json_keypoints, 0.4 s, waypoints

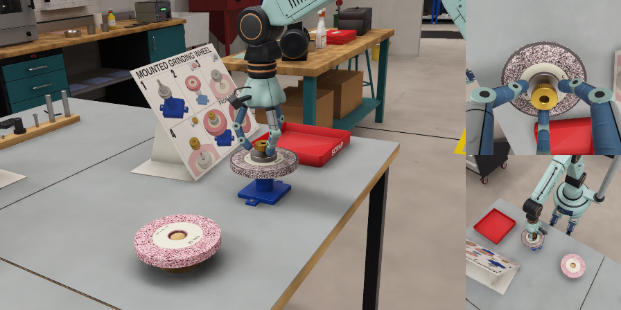R 487 -54 119, 0 0 -100, 73 -69 0, 49, tips 0 -33 147, 28 16 146, -28 16 146. Base. Camera 94 827 476, 44 -82 -37, -89 -45 -5
{"arm": {"points": [487.3, -53.5, 239.3, 462.2, -30.0, 119.3, 512.3, -77.2, 119.3], "thumb": [0.0, -32.6, 146.6], "index": [28.0, 16.2, 146.3], "middle": [-27.6, 16.4, 146.1]}, "base": [0.0, 0.0, 0.000]}

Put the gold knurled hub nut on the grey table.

{"arm": {"points": [486.5, -52.9, 239.2, 490.1, -19.3, 119.1, 484.2, -87.8, 119.4], "thumb": [0.0, -32.7, 146.6], "index": [28.1, 16.2, 146.3], "middle": [-28.2, 16.5, 146.1]}, "base": [0.0, 0.2, 0.000]}
